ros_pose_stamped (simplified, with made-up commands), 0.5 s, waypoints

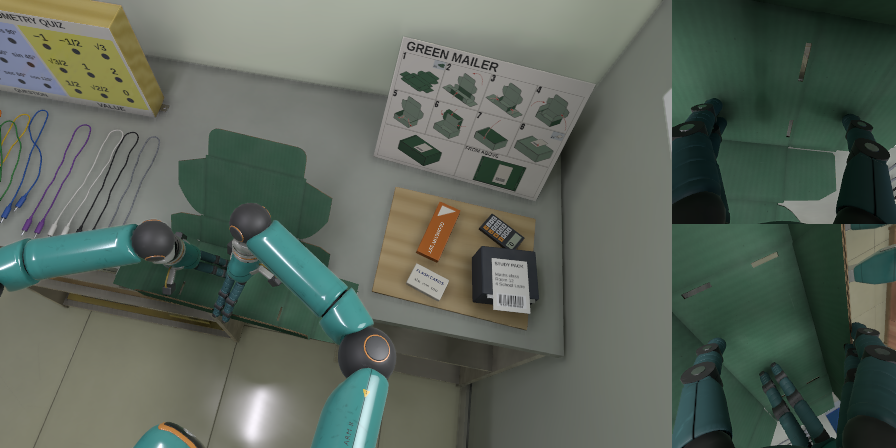R 474 0 893, -24 11 -96, -90 34 27, 126, tips 0 -75 145, 12 77 145, -12 79 146. L 510 138 857, 17 0 -99, -6 100 -1, 126, tips 0 76 145, 12 -75 146, -12 -74 146. Base. Camera 229 -231 1855, 41 7 -91, 23 -97 3
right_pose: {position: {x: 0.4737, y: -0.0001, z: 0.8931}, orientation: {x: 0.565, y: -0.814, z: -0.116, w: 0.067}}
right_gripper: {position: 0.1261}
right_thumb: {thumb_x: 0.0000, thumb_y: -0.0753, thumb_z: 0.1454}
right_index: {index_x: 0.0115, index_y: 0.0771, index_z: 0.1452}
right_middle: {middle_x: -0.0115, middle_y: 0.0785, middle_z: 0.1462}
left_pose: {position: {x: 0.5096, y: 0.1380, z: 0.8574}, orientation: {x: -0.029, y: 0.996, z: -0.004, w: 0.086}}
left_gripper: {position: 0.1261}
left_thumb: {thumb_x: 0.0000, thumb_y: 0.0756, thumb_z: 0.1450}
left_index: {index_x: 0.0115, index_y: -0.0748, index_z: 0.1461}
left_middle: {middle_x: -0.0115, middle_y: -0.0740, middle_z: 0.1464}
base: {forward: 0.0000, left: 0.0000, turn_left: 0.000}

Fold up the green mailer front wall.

right_pose: {position: {x: 0.4699, y: -0.0013, z: 0.8746}, orientation: {x: 0.561, y: -0.810, z: -0.140, w: 0.097}}
right_thumb: {thumb_x: 0.0000, thumb_y: -0.0760, thumb_z: 0.1454}
right_index: {index_x: 0.0115, index_y: 0.0687, index_z: 0.1479}
right_middle: {middle_x: -0.0115, middle_y: 0.0724, middle_z: 0.1459}
left_pose: {position: {x: 0.5085, y: 0.1385, z: 0.8483}, orientation: {x: -0.028, y: 0.996, z: 0.009, w: 0.083}}
left_gripper: {position: 0.1174}
left_thumb: {thumb_x: 0.0000, thumb_y: 0.0716, thumb_z: 0.1471}
left_index: {index_x: 0.0115, index_y: -0.0658, index_z: 0.1501}
left_middle: {middle_x: -0.0115, middle_y: -0.0738, middle_z: 0.1464}
